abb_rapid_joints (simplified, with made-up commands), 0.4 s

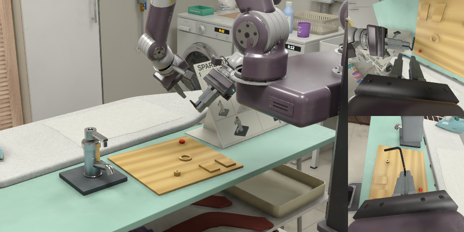R joints -15 34 63 67 101 43 -5, 437 66 1040, 15 73 -66, 93 11 34, 3. L joints 14 22 51 89 75 45 -87, 433 125 1107, 20 -65 -73, 17 76 -63, 21. Torso joints 935. Base. Camera -834 1079 1621, 76 -55 -35, -58 -81 0
T_ROB_R: MoveAbsJ [-14.8,33.9,62.6,66.8,101.0,43.1,-5.1], v10, fine, tool0;
T_ROB_R: g_MoveTo 3.3;
T_ROB_L: MoveAbsJ [13.8,21.8,51.3,89.2,74.8,44.7,-87.5], v10, fine, tool0;
T_ROB_L: g_MoveTo 20.9;
Set_torso [935.4];
Set_base [0.0,0.0,0.0];

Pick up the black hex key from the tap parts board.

T_ROB_R: MoveAbsJ [-13.5,35.5,61.0,67.4,101.6,46.1,1.6], v20, fine, tool0;
T_ROB_R: g_MoveTo 0.0;
T_ROB_L: MoveAbsJ [12.9,22.5,52.0,88.3,76.2,44.3,-88.2], v20, fine, tool0;
